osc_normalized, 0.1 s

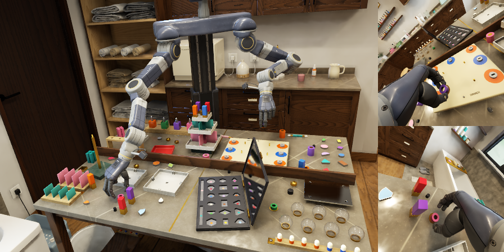R 626 -526 35, 2 -4 -100, 50 -86 4, 41, tips 14 19 124, 24 74 125, 7 75 126, -10 40 66, -21 39 59. L 403 183 134, 3 -1 -100, -94 34 -4, 17, tips 15 -29 124, 24 -62 125, 6 -61 125, -10 -43 56, -22 -41 51. Base. Camera 1684 -343 752, -91 11 -40, 16 98 -9

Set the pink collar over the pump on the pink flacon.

[0.001, 0.006, 0.005, 0.000, 0.000, 0.000, 0.15, 0.000, 0.000, 0.000, 0.000, 0.000, 0.000, 0.000, 0.000, 0.000, 0.000, 0.000, 0.000, 0.000, 0.000, 0.000, 0.000, 0.000, 0.000, 0.000, 0.000, 0.000, 0.95, 0.000, 0.000, 0.000, 0.000, 0.000, 0.000, 0.000, 0.000, 0.000, 0.000, 0.000, 0.000, 0.000, 0.000, 0.000, 0.000, 0.000, 0.000]
